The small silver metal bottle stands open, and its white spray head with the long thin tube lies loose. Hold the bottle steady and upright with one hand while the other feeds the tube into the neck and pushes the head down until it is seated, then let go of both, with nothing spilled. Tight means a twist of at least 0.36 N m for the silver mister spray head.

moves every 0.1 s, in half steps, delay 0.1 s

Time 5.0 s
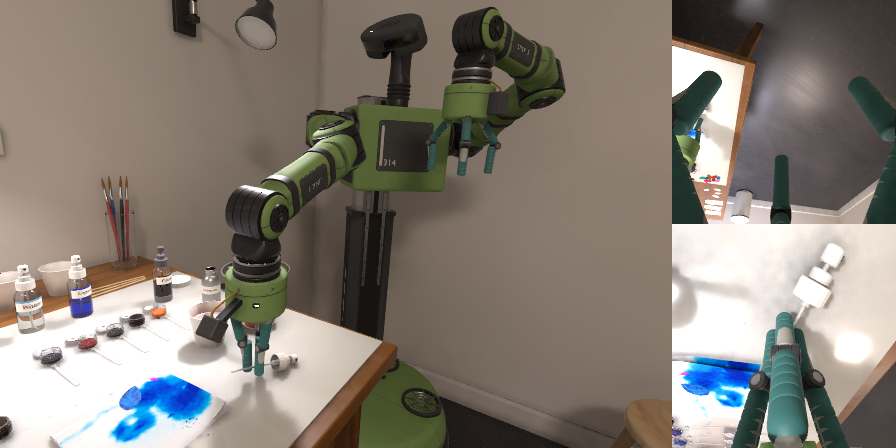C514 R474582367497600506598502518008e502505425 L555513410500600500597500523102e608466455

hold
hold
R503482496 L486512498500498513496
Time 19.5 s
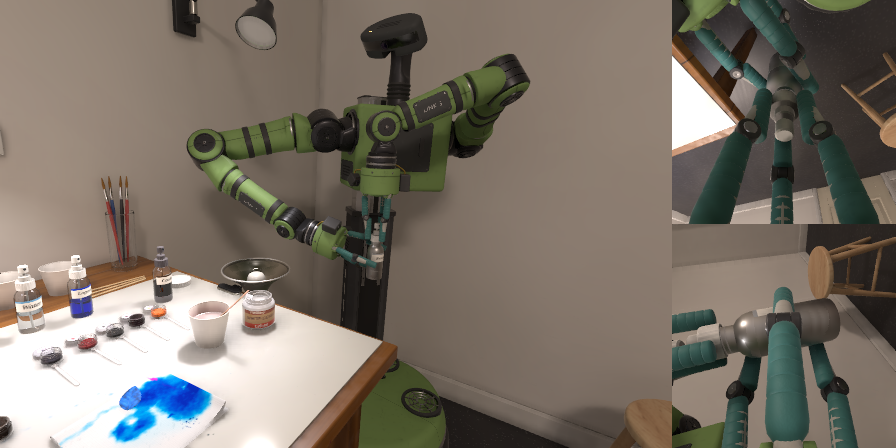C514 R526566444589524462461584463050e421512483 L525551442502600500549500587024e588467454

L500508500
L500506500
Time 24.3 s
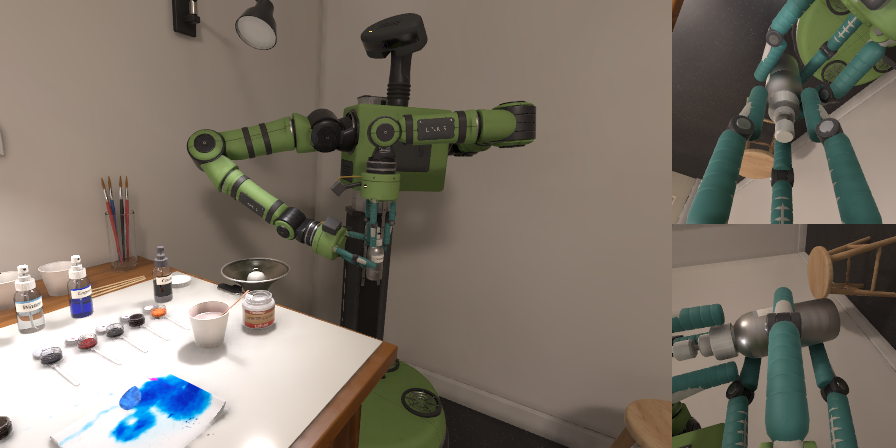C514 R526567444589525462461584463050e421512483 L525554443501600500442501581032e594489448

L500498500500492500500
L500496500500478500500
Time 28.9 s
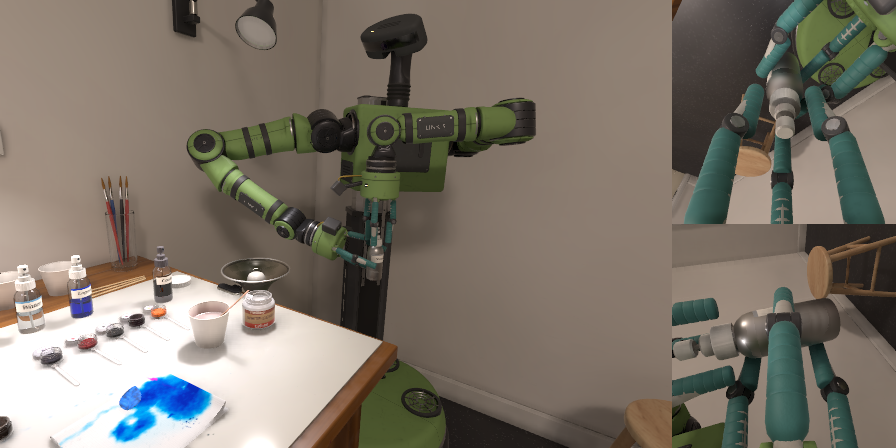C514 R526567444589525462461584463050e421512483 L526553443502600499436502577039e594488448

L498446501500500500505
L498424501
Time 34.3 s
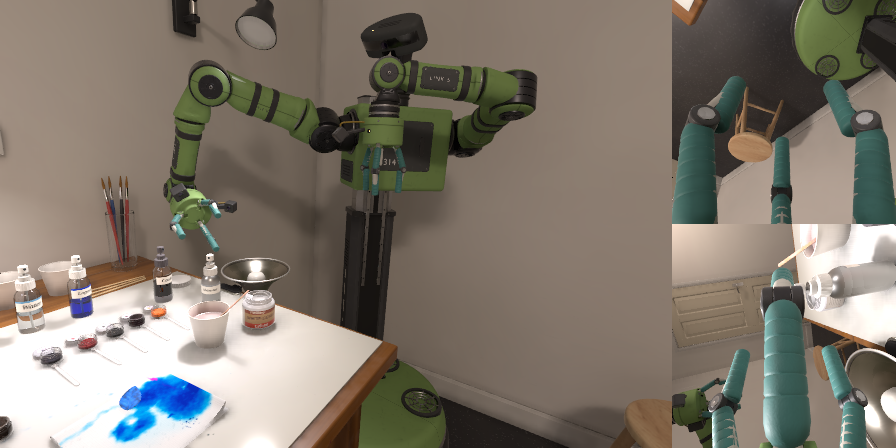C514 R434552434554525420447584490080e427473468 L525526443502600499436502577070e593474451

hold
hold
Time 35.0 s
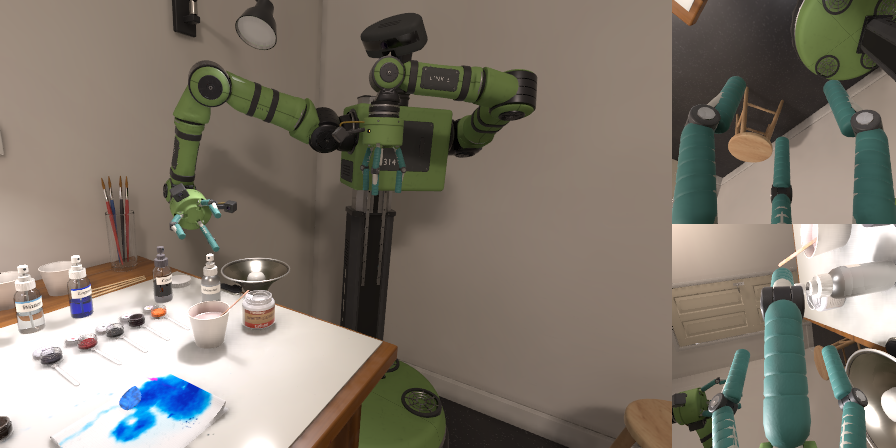C514 R434552434554524420447584490080e427474468 L525526443502600499436502577070e593474451

done
